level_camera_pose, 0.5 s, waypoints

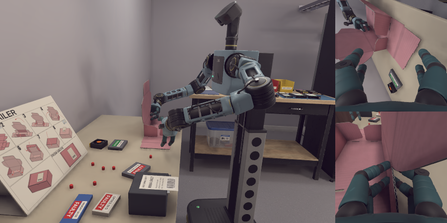R -103 413 1421, -25 35 -90, -97 -8 24, 0, tips 18 -7 129, 19 6 128, -19 5 129, -19 -8 129. L -3 362 1005, -22 53 82, 15 85 -51, 106, tips 19 61 132, 19 -61 131, -19 -62 132, -19 62 132. Base. Camera 464, 1 25 97, 100 -3 0
R474603605475535410403492524000t500500500i500500500m500500500r500500500 L499591501478553582515585449106t500500500i500500500m500500500r500500500 B500500500

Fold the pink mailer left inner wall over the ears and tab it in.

R474598607477524406403499524000t500510496i501472480m501475482r501530477 L499596504478553582515585449091t500496499i500507499m500506499r500494499
